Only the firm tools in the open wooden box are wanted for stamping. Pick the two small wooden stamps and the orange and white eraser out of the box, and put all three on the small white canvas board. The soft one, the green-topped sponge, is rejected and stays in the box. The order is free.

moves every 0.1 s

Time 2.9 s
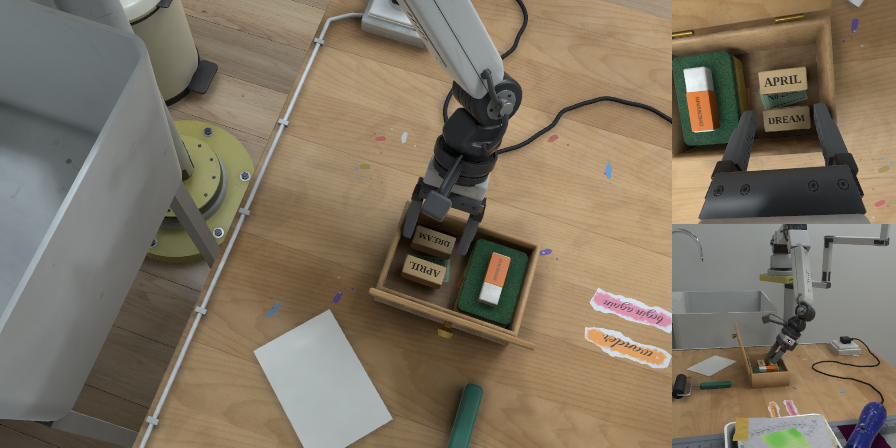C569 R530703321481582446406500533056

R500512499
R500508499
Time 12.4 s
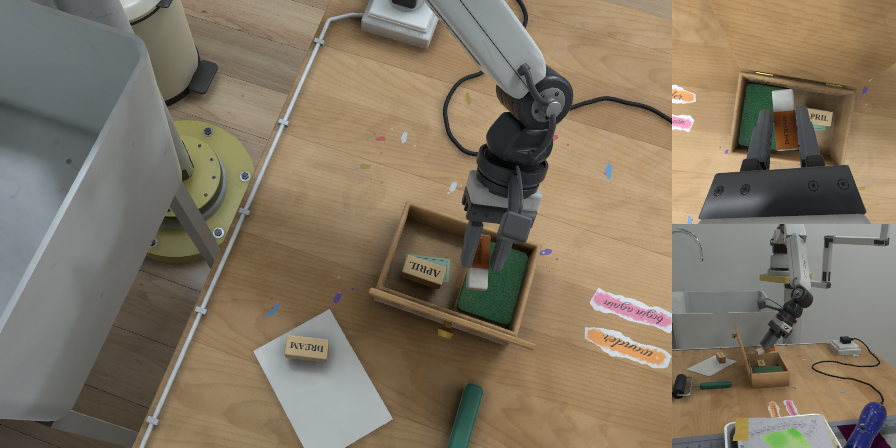C569 R539684308486580441401487506022

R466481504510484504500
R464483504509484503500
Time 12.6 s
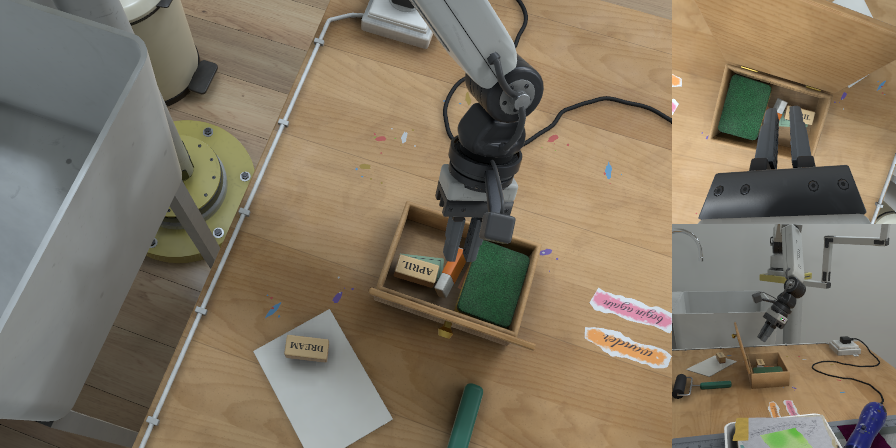C569 R532680309491583446401485493011

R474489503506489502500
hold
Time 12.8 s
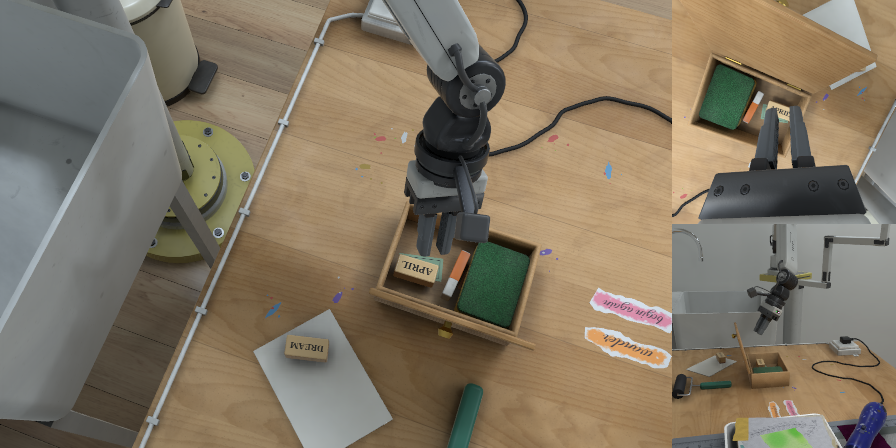C569 R526677310494586449403484483011

hold
R500500500500499500540
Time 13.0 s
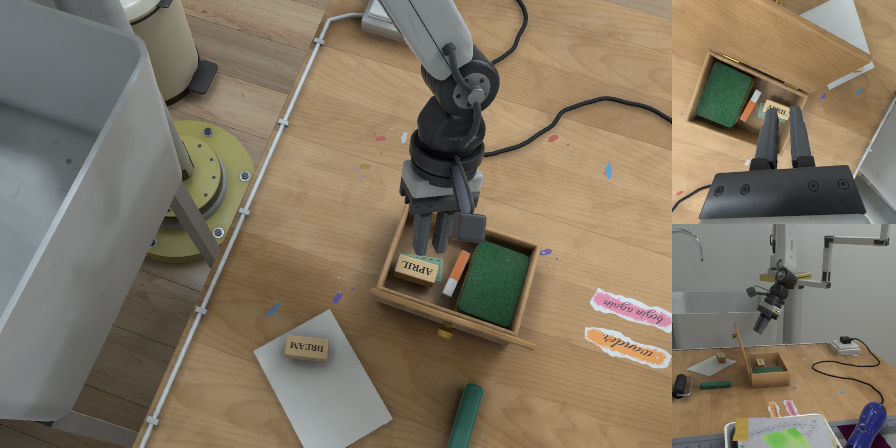C569 R525677310495586449403484483011

R501502500501497500540
R502504501502494499540
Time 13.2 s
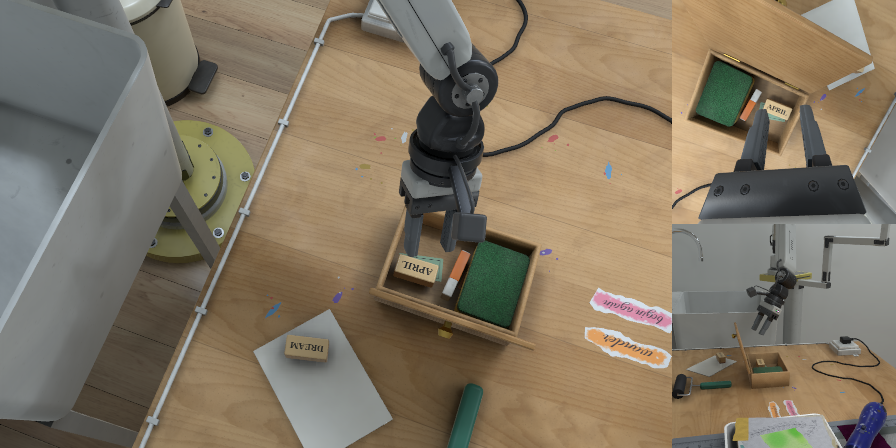C569 R525677310496586450403484480041

R504508501503489499527
R505510502503484499500
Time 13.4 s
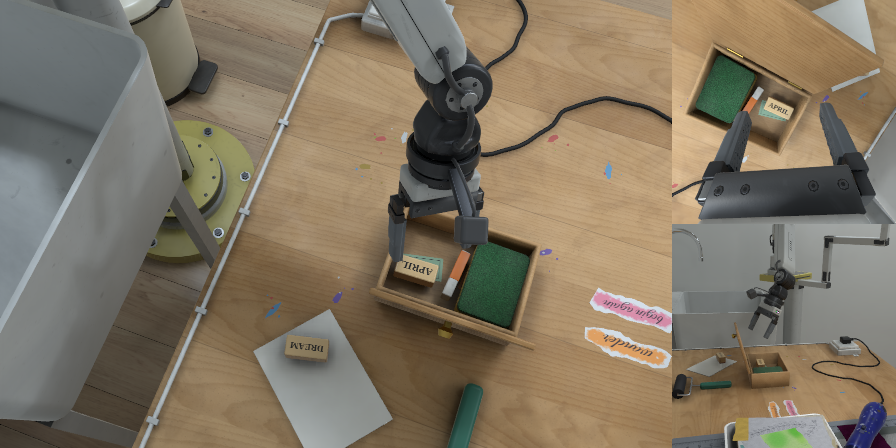C569 R526679310500587451405485473068

R506511502504481498500
R507512502504481498500
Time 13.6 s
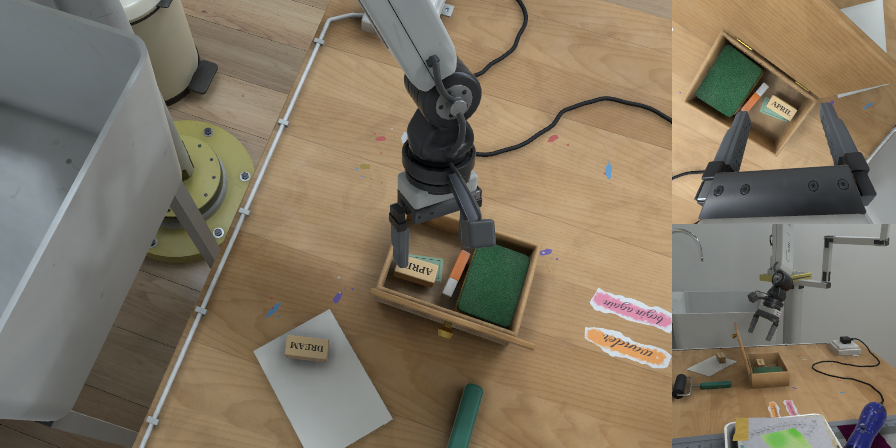C569 R527681311507589454409487460068

R506512502503481497500
R506512502502481497500
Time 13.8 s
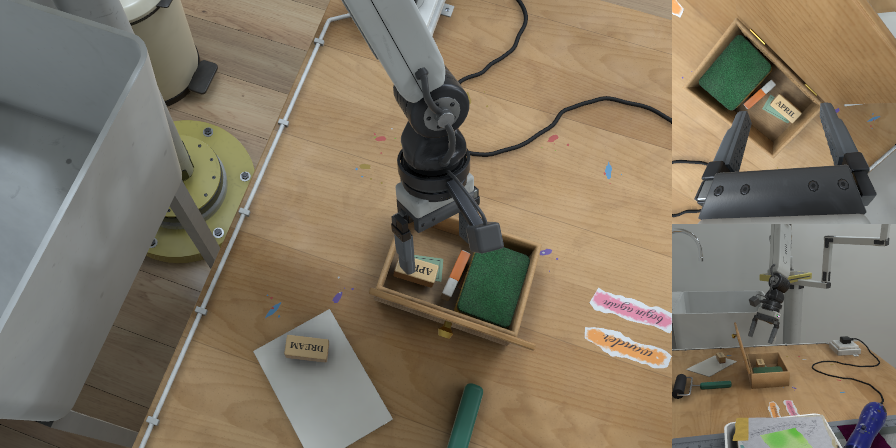C569 R529684311515589458415490448068

R506512502502481496500
R506513502502481496500
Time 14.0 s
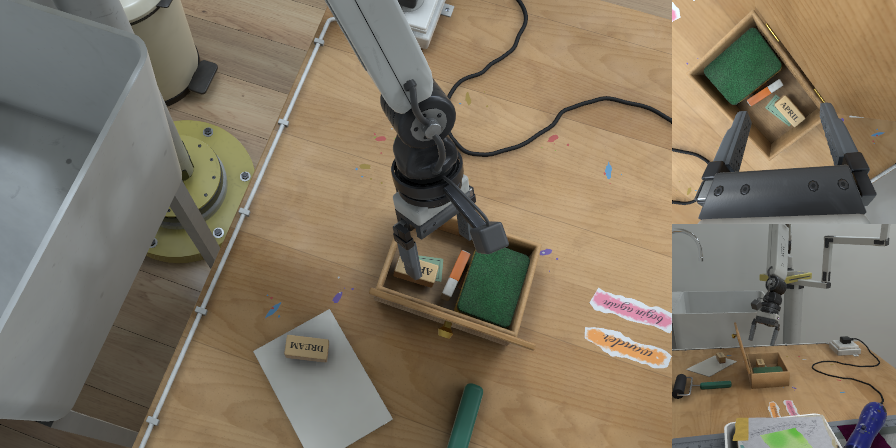C569 R530686312523589462423492436068

R506512502501481496500
R506512502501481495500
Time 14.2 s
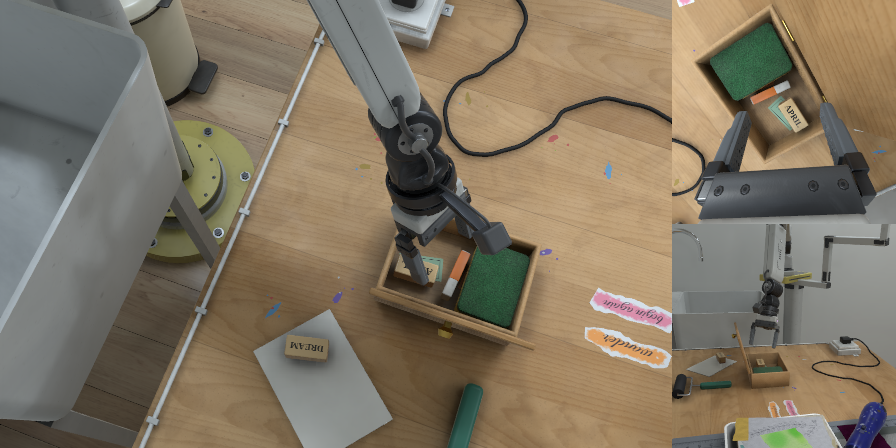C569 R531689312531589466433495426068

R506512502500482495500
R505512502500482494500
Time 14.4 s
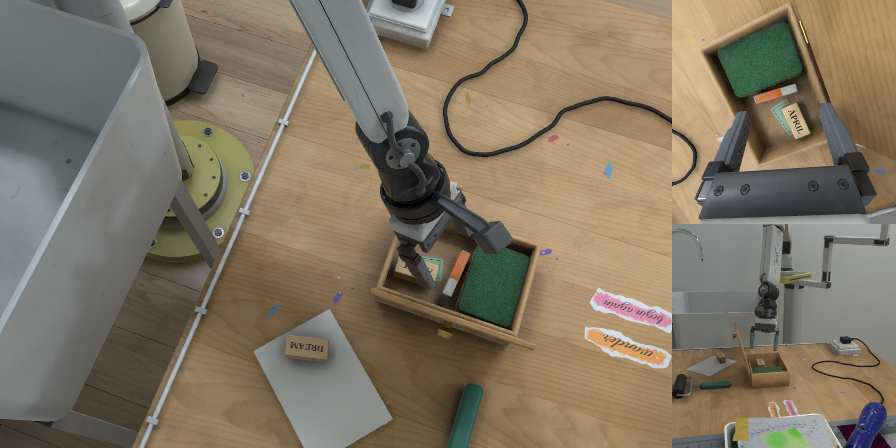C569 R532691313538588471443498418068

R505511501499483493500
R505510500498484493500
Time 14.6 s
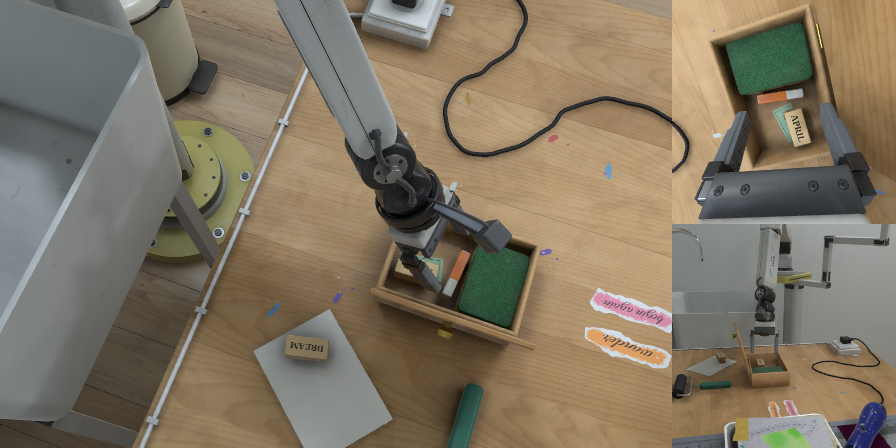C569 R533694313546586476454500411068

R504509500498488495500
R502506500499492497500
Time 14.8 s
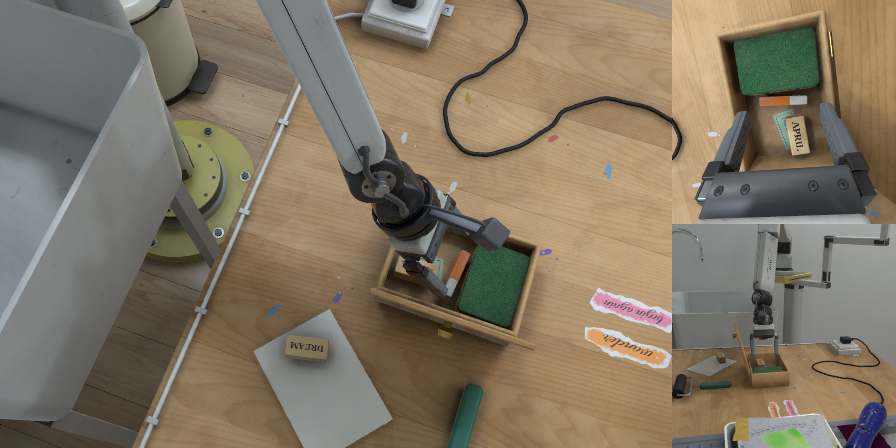C569 R534696313551583480463500407068

R501503500499496498500
hold
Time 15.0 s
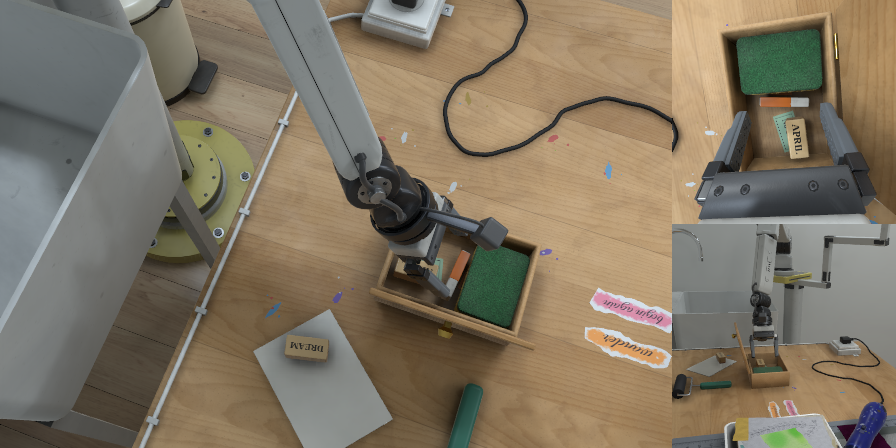C569 R535696313553582481466500406068

hold
hold
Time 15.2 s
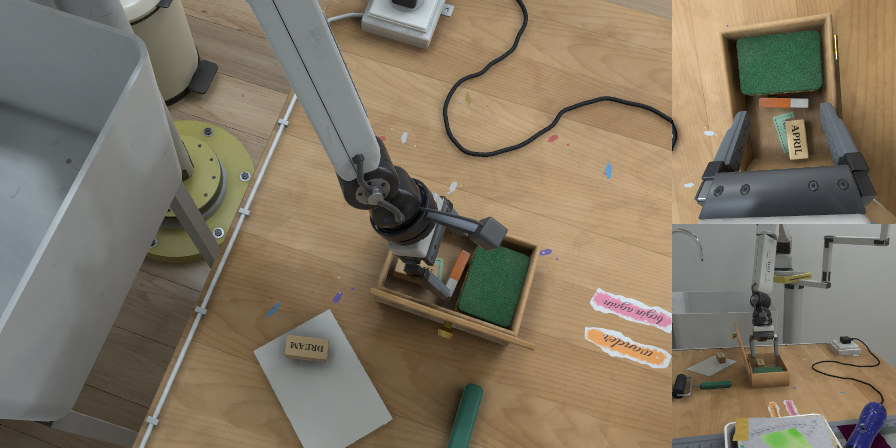C569 R535696313553582481467500406068

R503507500
R506514499
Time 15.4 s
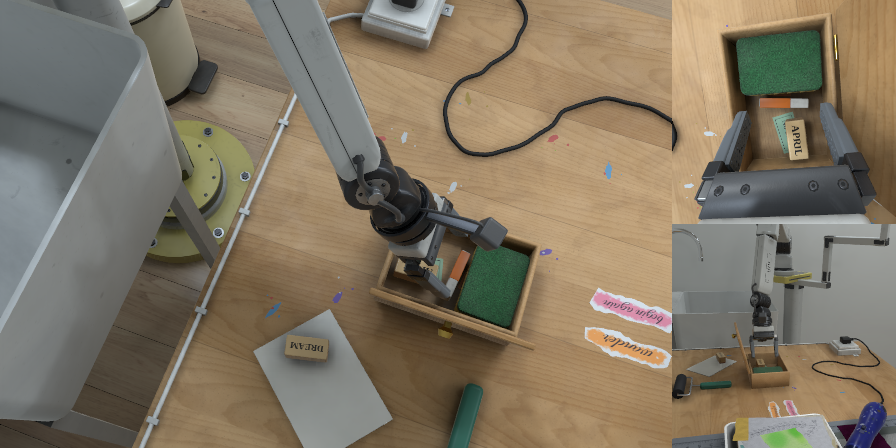C569 R535697313553582481466500406068

R505519499
R503519499
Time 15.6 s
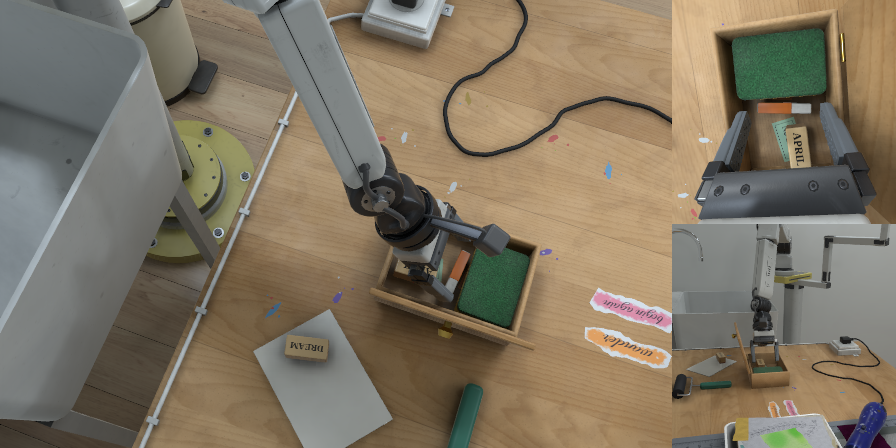C569 R536701312553582481466500406068

R502517500
R502514500
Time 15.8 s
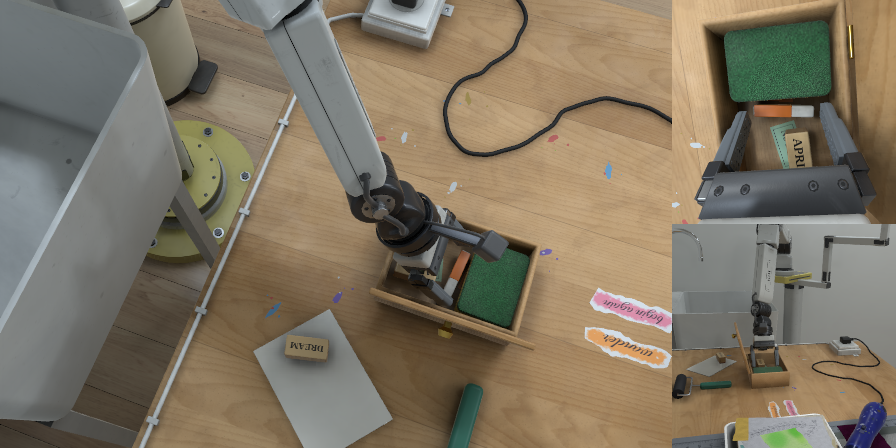C569 R537705312553582481466500406068

R501509500
R501506500
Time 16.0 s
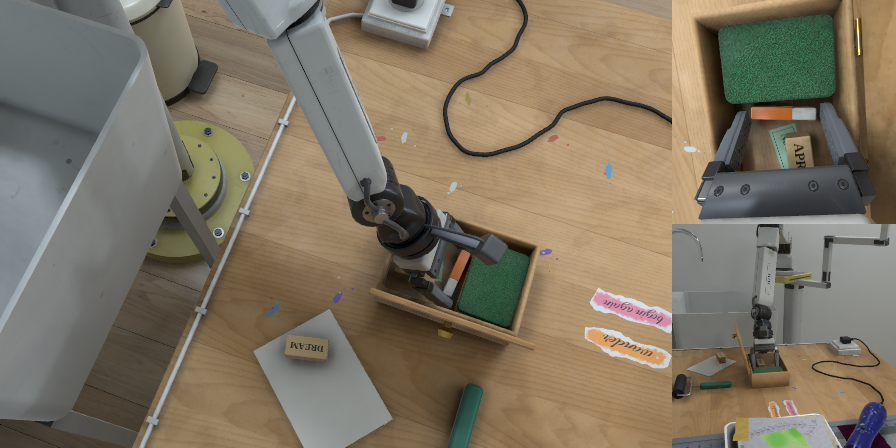C569 R537707312553582481466500406068

R500503500
hold
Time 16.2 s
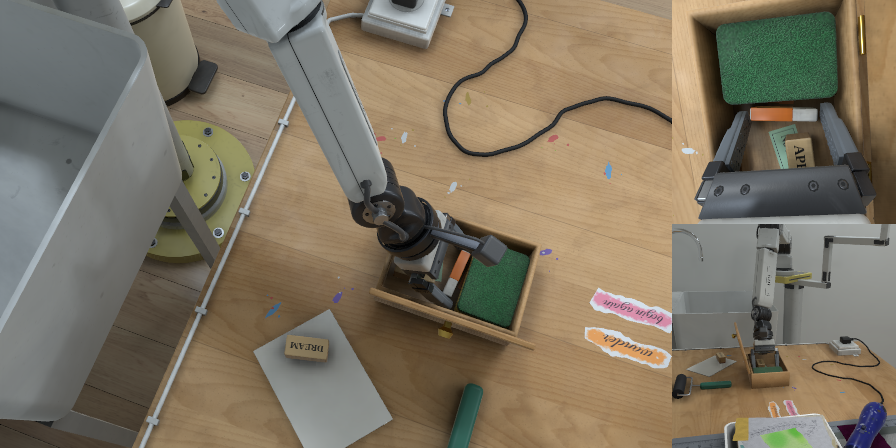C569 R537708312553582481466500406068

hold
R500500500500500500484
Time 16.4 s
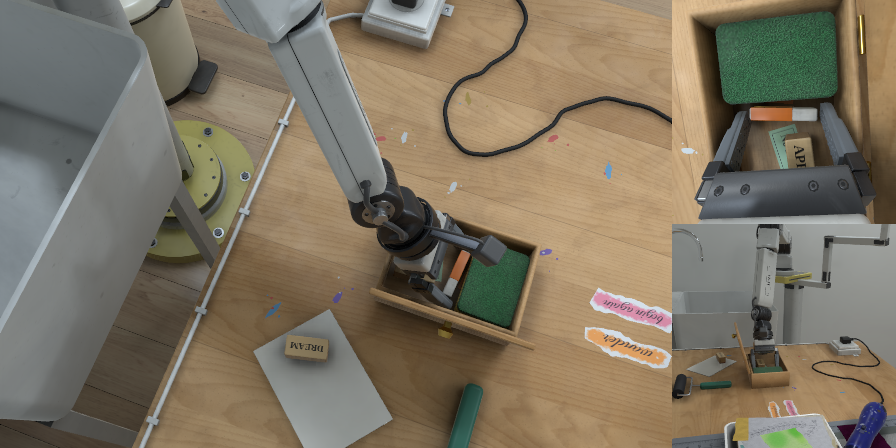C569 R537708312553582481466500406068

R500500500
hold
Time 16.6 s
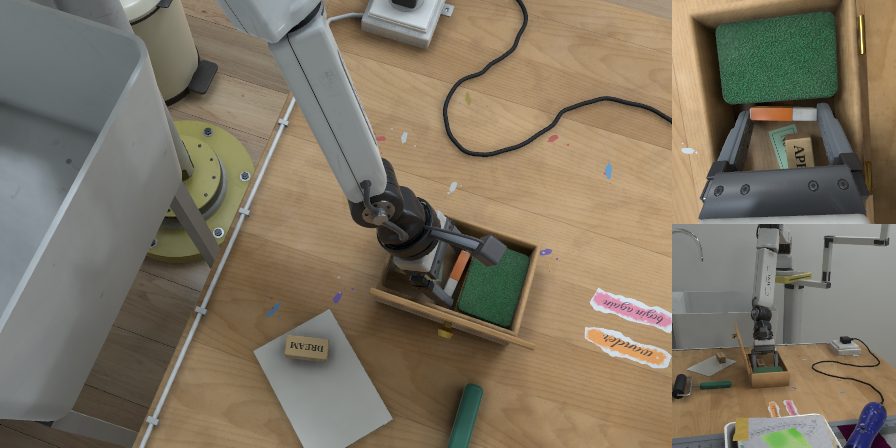C569 R537708312553582481466500406062

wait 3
R500491500
R500481500
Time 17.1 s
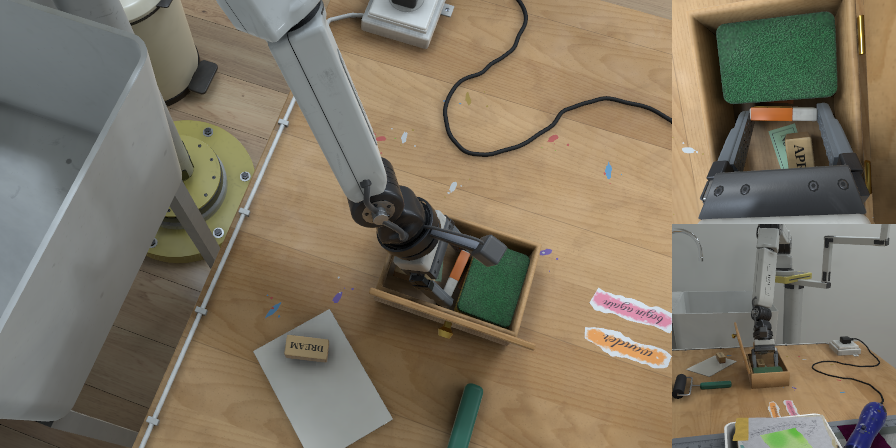C569 R537707312553582481466500406062

R499467500
R495457500500501500500
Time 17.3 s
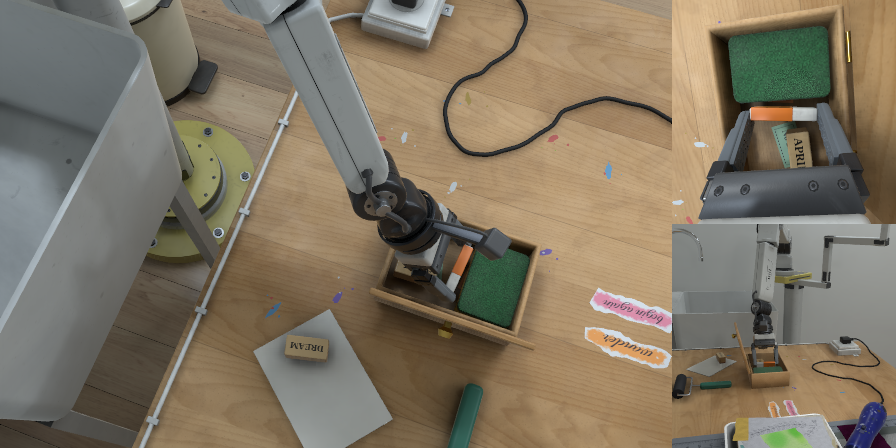C569 R537700312553582481466500406062

R481455502500503500500
R466462505500504500500
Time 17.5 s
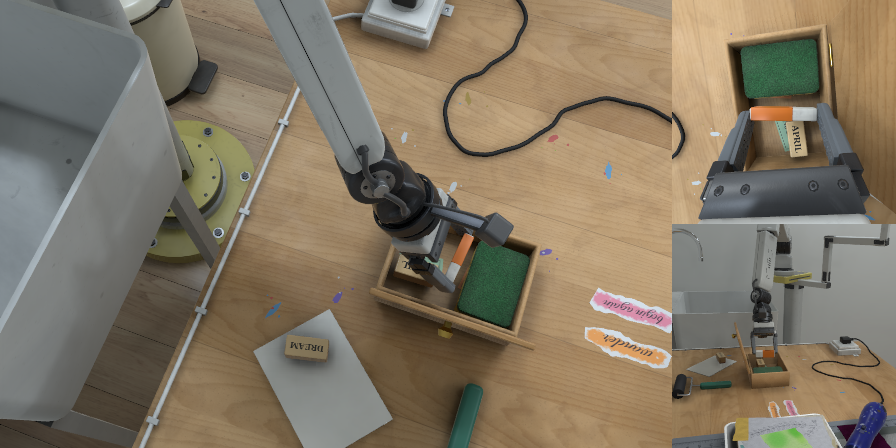C569 R534691313553582480465500406062

R454475507500505500500
R448487507500505500500
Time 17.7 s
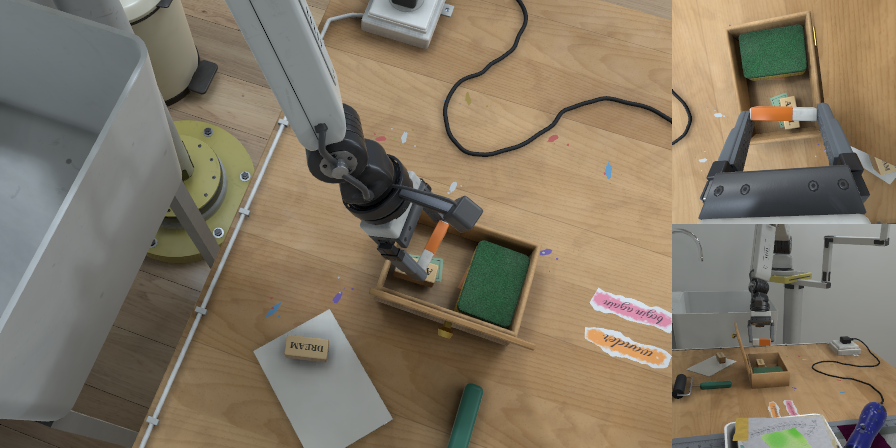C569 R524685314553582478461500408062

R445497502500505500500
R446503493500505500500
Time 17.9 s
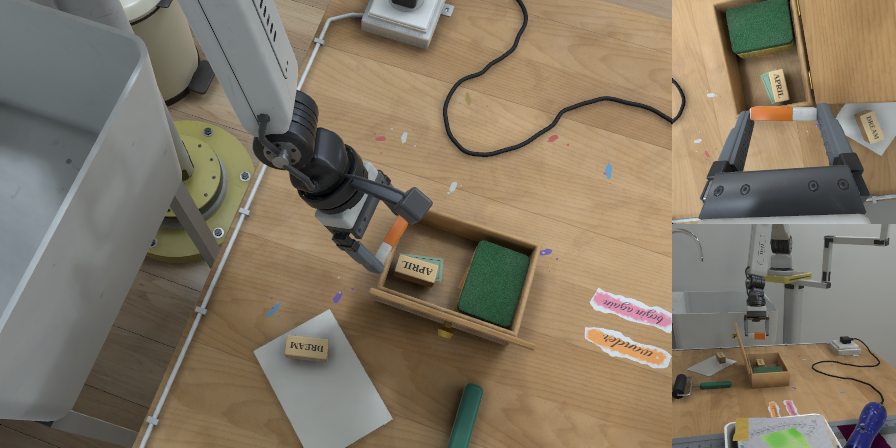C569 R513684315552582476458500409062

R457510477501505501500
R471515461500505501500
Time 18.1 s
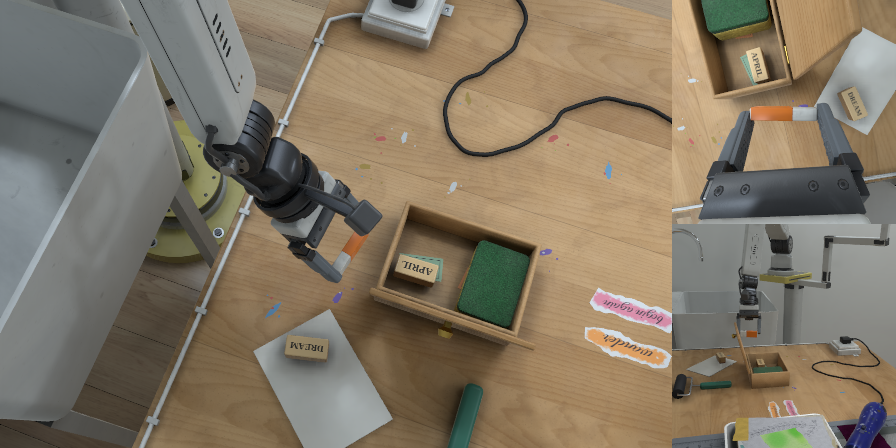C569 R503685311551582474455500411062

R487519451500504500500
R499520448500505500500
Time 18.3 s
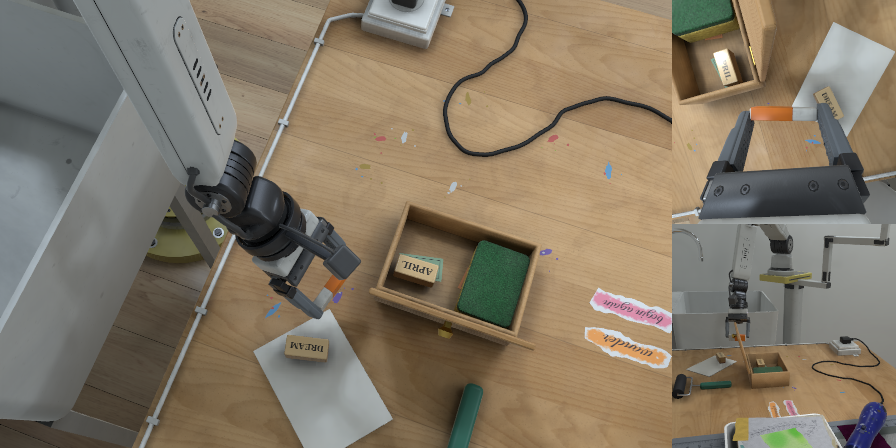C569 R500689301550582473452500412062

R506520447500505500500
R508520448500505500500
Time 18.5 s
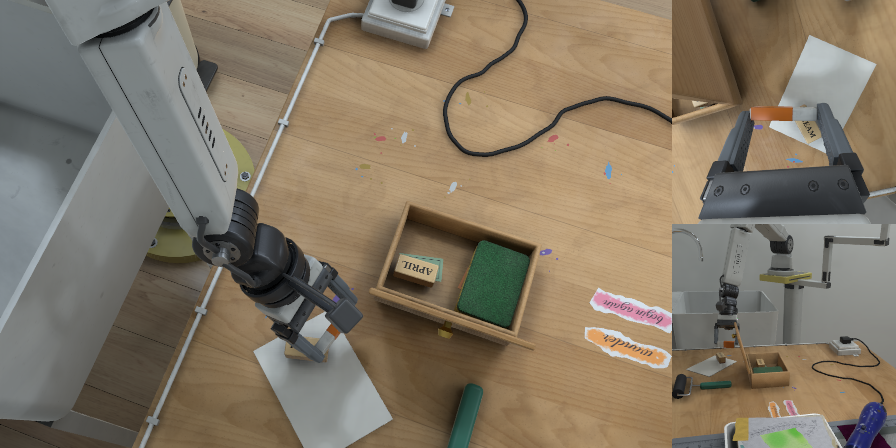C569 R501694290549582471449500414062

R507520453500504500500
R506520460499504500500
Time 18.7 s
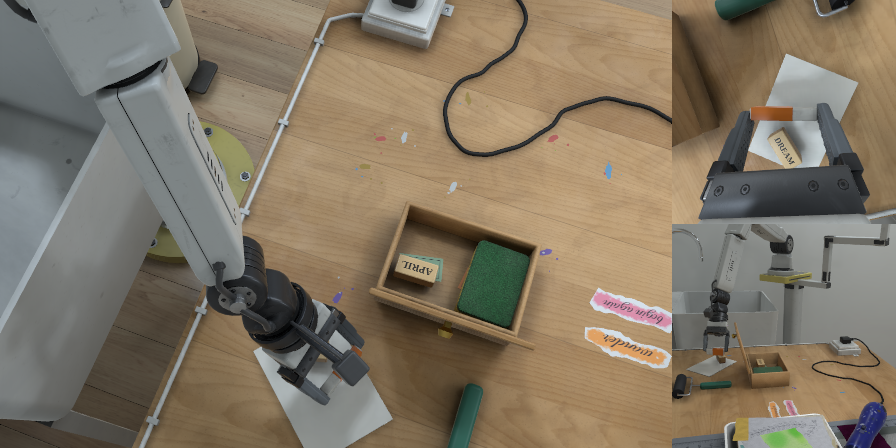C569 R502698279548583470446500416062

R505517472499503500500
R503513484500502500500
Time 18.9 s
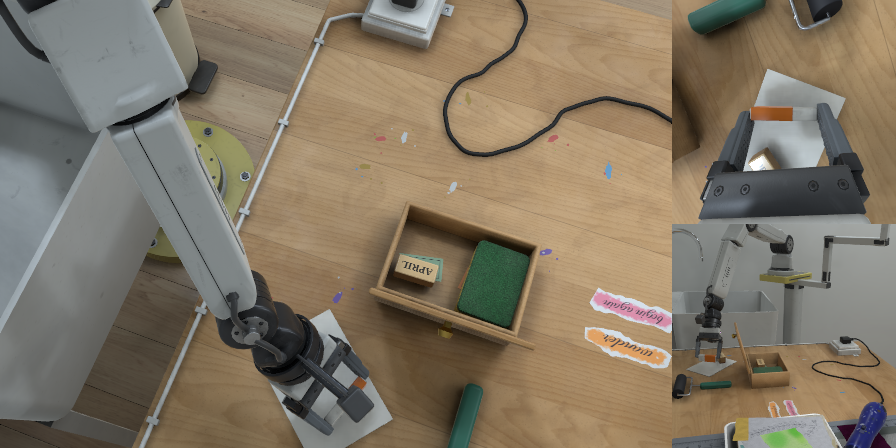C569 R503702273547582468444500417062

R501507493
hold
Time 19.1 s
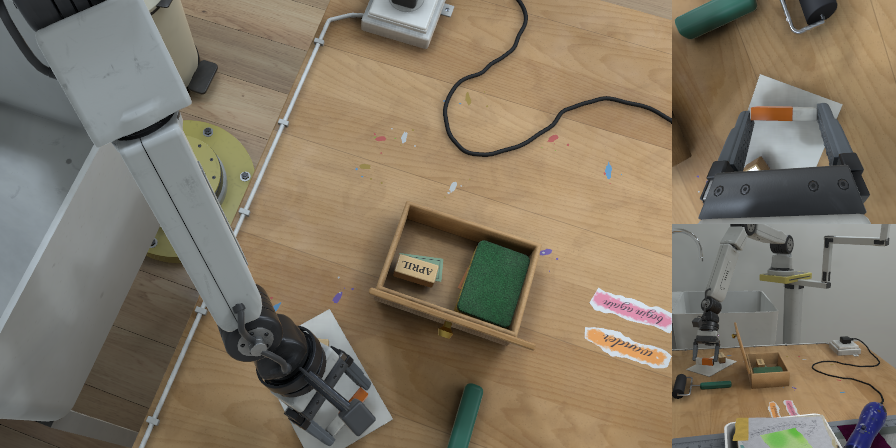C569 R504704271547583468444500417062

hold
R500500500
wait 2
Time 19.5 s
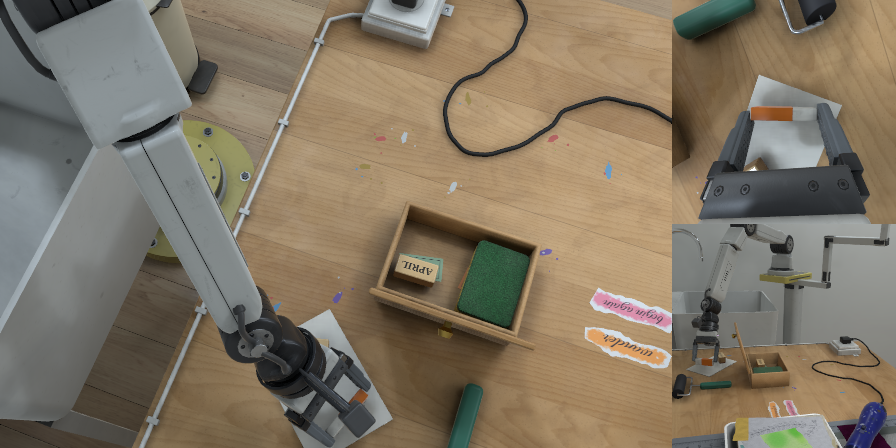C569 R504704271547583468444500417062

R501504500
R501509500
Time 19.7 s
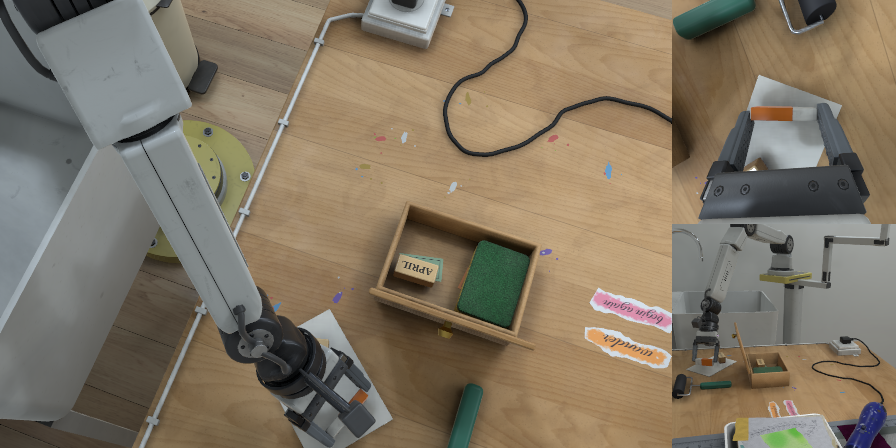C569 R504704271547583468444500417062

R501511501
R500509500
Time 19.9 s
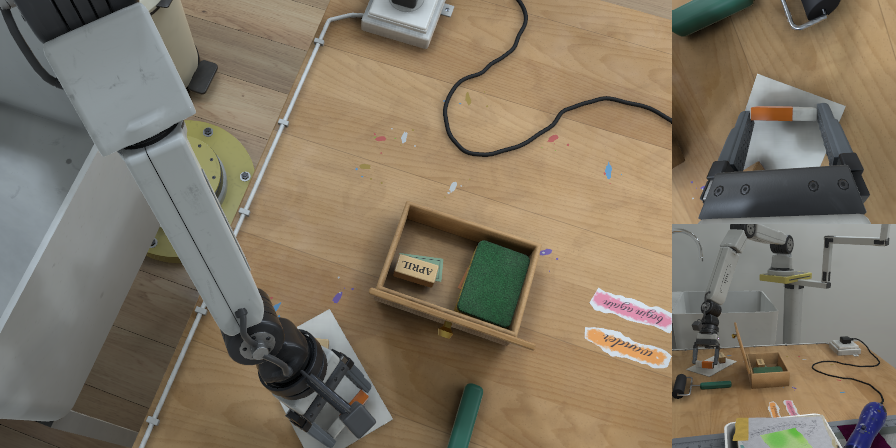C569 R504707271547583468444500417062

R500506500
R500504500
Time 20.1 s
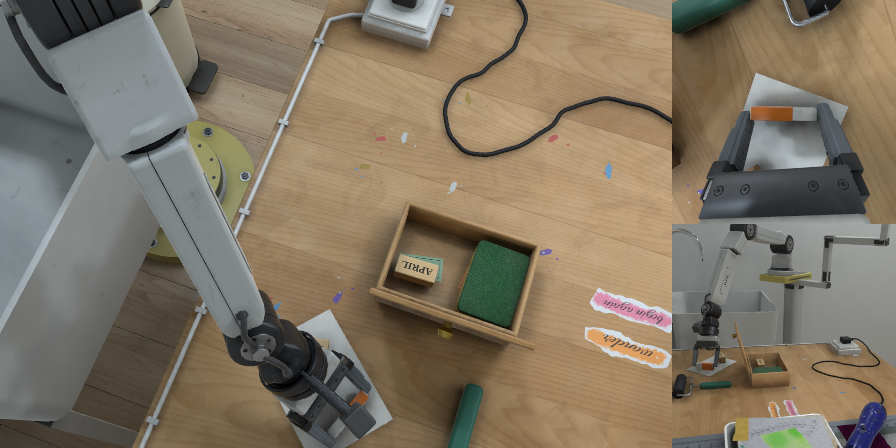C569 R504708271547583468444500417062

R500503500
R500502500500500500510
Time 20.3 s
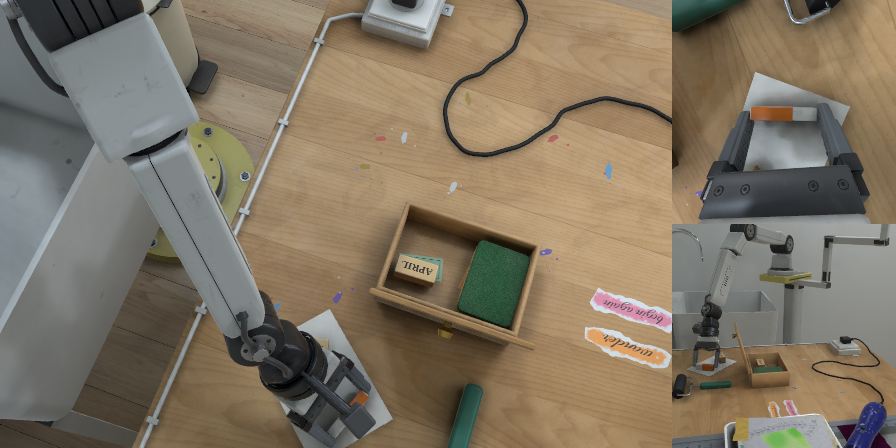C569 R504709271547582468444500417062

hold
hold
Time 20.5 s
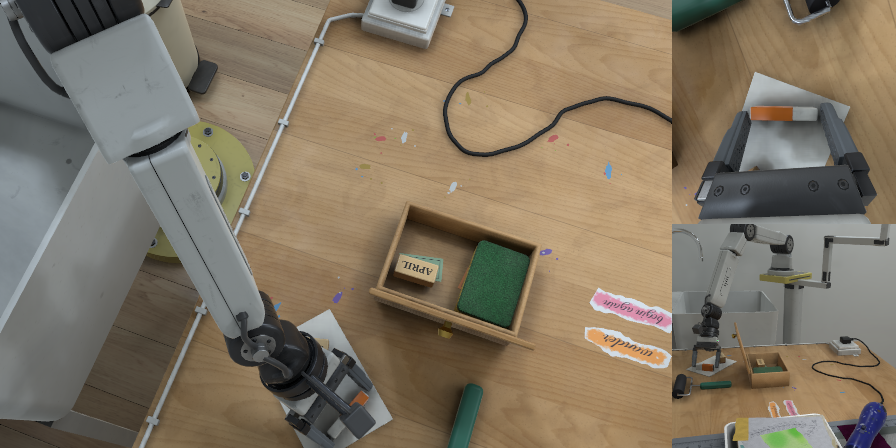C569 R504709271547583468444500417068

hold
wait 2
R497492502
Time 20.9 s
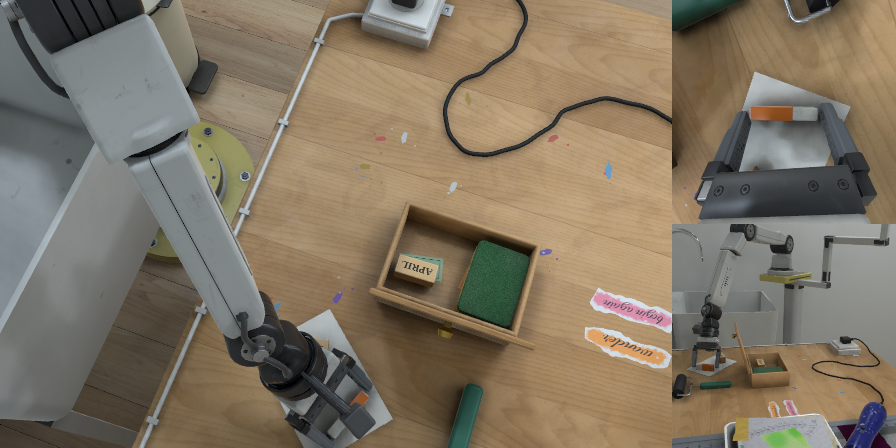C569 R504709271547583468444500417068

R494483505
R492471511499498499500
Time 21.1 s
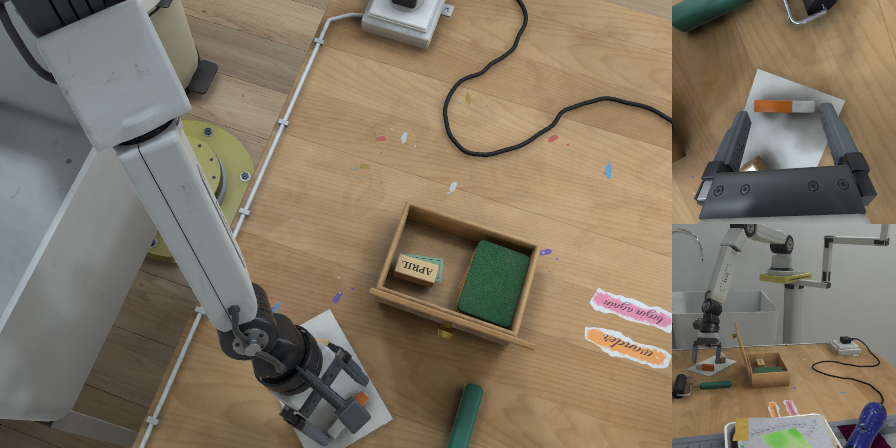C569 R502704273547582468444500417068

R492463520499496498500
R495463531499494498500
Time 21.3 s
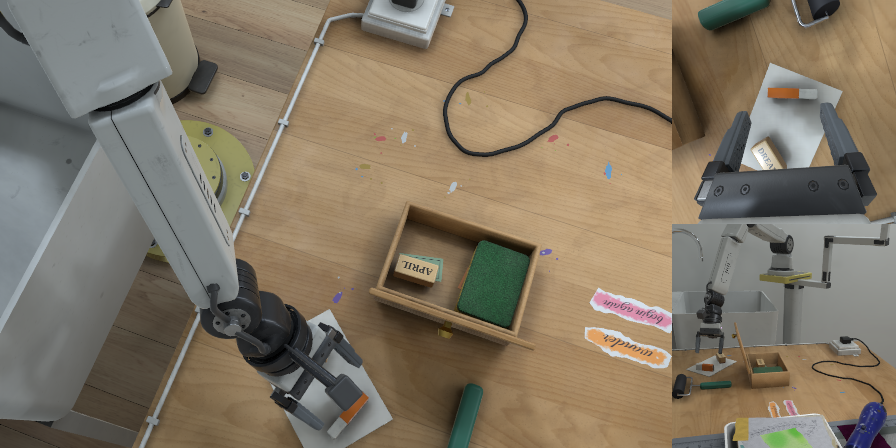C569 R501696277549581469447500415068

R499469541499494498469
R504477548498494497500
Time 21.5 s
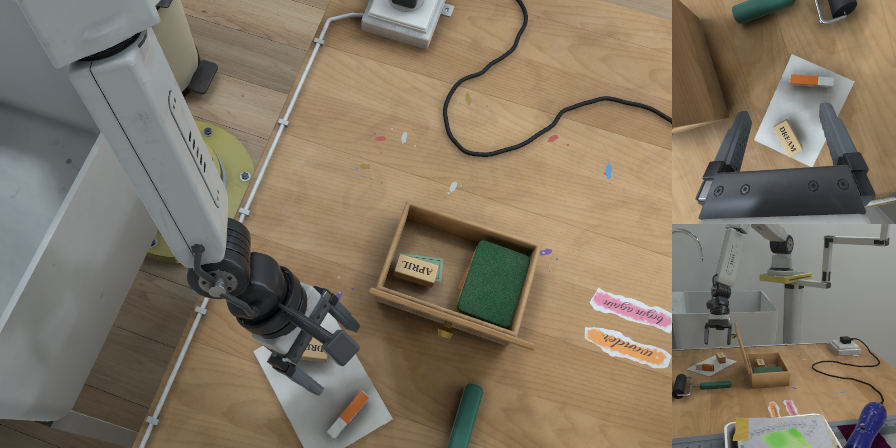C569 R501690287552580470451500413056

R507484551498493497500
R512490551499493497500
